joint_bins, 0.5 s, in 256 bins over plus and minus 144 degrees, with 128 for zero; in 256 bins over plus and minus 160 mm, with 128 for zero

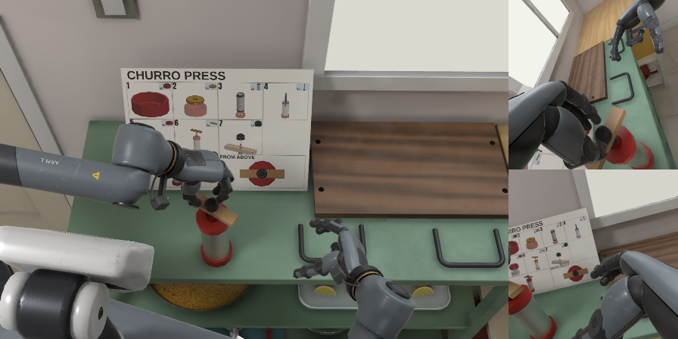R joints -8 75 -39 129 3 -12 111, 443 -147 202, 6 76 -65, 100 -9 -1, 88, tips 17 -5 123, 28 99 125, 6 99 125, -13 40 66. L joints 58 72 -76 135 51 -46 39, 465 64 249, -2 1 -100, -66 75 2, 26, tips 16 -25 124, 25 -68 125, 6 -68 125, -13 -40 67. Torso joints 781. Base. Camera -59 -193 1223, 52 17 -84, 31 -95 0

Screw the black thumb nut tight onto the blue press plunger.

128 128 128 128 128 128 128 234 128 128 128 128 128 128 128 128 128 128 128 128 125 113 129 128 110 90 174 70 128 128 128 128 128 128 128 128 128 128 128 128 127 128 128 128
